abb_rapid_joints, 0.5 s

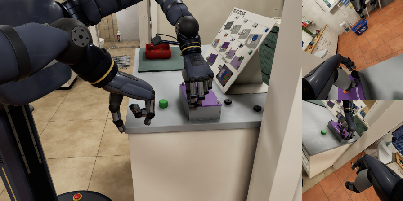R joints 100 54 -95 127 77 -56 32, 452 -107 1006, 0 0 -100, 69 72 0, 27, tips 15 17 124, 15 75 125, 6 43 74, -10 41 66, -21 39 59. L joints 117 47 -131 108 109 -29 -11, 522 149 950, 0 0 -100, -54 84 0, 32, tips 15 -24 124, 24 -70 126, 6 -70 125, -10 -40 66, -22 -40 59. Torso joints 673. Base. Camera 656 -509 1286, -34 83 -45, 93 36 -4
T_ROB_R: MoveAbsJ [99.5,54.3,-95.3,126.9,77.1,-56.0,32.0], vmax, fine, tool0;
T_ROB_R: g_MoveTo 26.8;
T_ROB_R: Set_thumb [15.3,17.5,124.4];
T_ROB_R: Set_index [15.2,75.4,125.2];
T_ROB_R: Set_middle [6.5,43.1,73.7];
T_ROB_R: Set_ring [-9.8,40.6,65.6];
T_ROB_R: Set_little [-21.5,39.3,59.4];
T_ROB_L: MoveAbsJ [116.8,46.8,-130.6,107.7,109.2,-29.2,-10.8], vmax, fine, tool0;
T_ROB_L: g_MoveTo 31.7;
T_ROB_L: Set_thumb [14.9,-23.6,124.4];
T_ROB_L: Set_index [24.1,-70.3,125.7];
T_ROB_L: Set_middle [6.5,-70.4,125.2];
T_ROB_L: Set_ring [-9.7,-40.3,65.7];
T_ROB_L: Set_little [-21.6,-39.6,59.2];
Set_torso [673.3];
Set_base [0.0,0.0,0.0];

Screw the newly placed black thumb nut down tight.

T_ROB_R: MoveAbsJ [99.5,54.3,-95.3,126.9,77.1,-56.0,32.1], vmax, fine, tool0;
T_ROB_R: g_MoveTo 26.6;
T_ROB_R: Set_thumb [15.2,17.6,124.4];
T_ROB_R: Set_index [15.2,75.2,125.2];
T_ROB_R: Set_middle [6.5,43.4,73.5];
T_ROB_R: Set_little [-21.1,38.5,58.9];
T_ROB_L: MoveAbsJ [120.1,44.5,-133.0,117.4,65.4,-36.0,58.2], vmax, fine, tool0;
T_ROB_L: g_MoveTo 31.4;
T_ROB_L: Set_thumb [14.6,-23.2,124.4];
T_ROB_L: Set_middle [6.4,-69.7,125.2];
T_ROB_L: Set_ring [-9.7,-40.3,65.9];
T_ROB_L: Set_little [-21.4,-39.3,58.7];
Set_base [0.0,-0.1,0.0];
